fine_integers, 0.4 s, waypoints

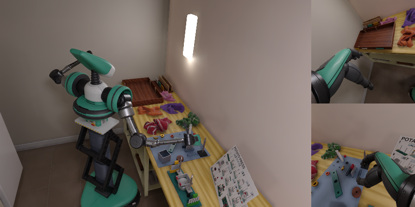R 190 -683 1049, 42 48 -77, 76 -65 1, 42, tips 15 18 124, 23 75 125, 6 75 125, -10 40 66, -21 39 60. L 394 314 1250, 0 0 -100, -100 0 0, 96, tips 15 12 123, 21 -106 124, 4 -106 125, -13 -107 122, -28 -104 102. Base. Camera -960 -1010 2044, 75 41 -52, 50 -86 4
18954,-68257,104873,-24751,-11408,-8936,4207,1523,1802,12413,2345,7543,12516,609,7475,12518,-953,4022,6582,-2113,3864,5953,39388,31364,125015,22206,-22210,32,9600,1506,1199,12309,2111,-10566,12424,396,-10620,12530,-1255,-10691,12154,-2813,-10439,10221,0,0,0

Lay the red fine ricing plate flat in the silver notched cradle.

28810,-65913,101324,-22253,-10109,-12430,4292,1523,1740,12445,2345,7510,12492,610,7568,12541,-1014,4029,6627,-2084,3865,5953,39388,31365,125013,22203,-22208,29,9600,1504,1199,12309,2111,-10566,12424,396,-10620,12530,-1256,-10691,12154,-2814,-10439,10221,4,9,2
